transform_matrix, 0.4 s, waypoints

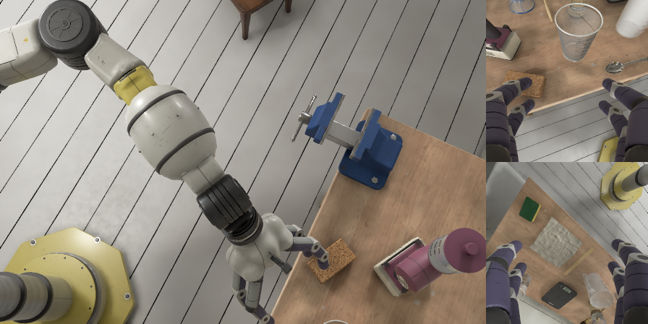R 447 -753 272, 0 0 -100, 0 100 0, 202, tips 29 -117 235, 29 116 235, -29 116 235, -29 -116 235. L 834 -219 51, 30 -54 -79, -88 -48 0, 162, tips 29 94 234, 29 -94 235, -29 -94 235, -29 94 235. Camera 712 -234 1251, 8 27 -96, 96 -28 0
right matrix: -1.000 0.000 0.000 0.447 0.000 1.000 0.001 -0.753 0.000 0.001 -1.000 0.272; gripper: 0.202; thumb: 0.029 -0.117 0.235; index: 0.029 0.116 0.235; middle: -0.029 0.116 0.235; ring: -0.029 -0.116 0.235
left matrix: 0.372 -0.879 0.296 0.834 -0.694 -0.476 -0.541 -0.219 0.617 -0.004 -0.787 0.051; gripper: 0.162; thumb: 0.029 0.094 0.234; index: 0.029 -0.094 0.235; middle: -0.029 -0.094 0.235; ring: -0.029 0.094 0.235

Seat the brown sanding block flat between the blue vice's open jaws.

right matrix: -1.000 0.000 0.000 0.447 0.000 1.000 0.000 -0.753 0.000 0.000 -1.000 0.272
left matrix: 0.372 -0.881 0.292 0.947 -0.693 -0.473 -0.544 -0.185 0.617 0.000 -0.787 0.096; index: 0.029 -0.094 0.234; middle: -0.029 -0.094 0.234; ring: -0.029 0.094 0.234
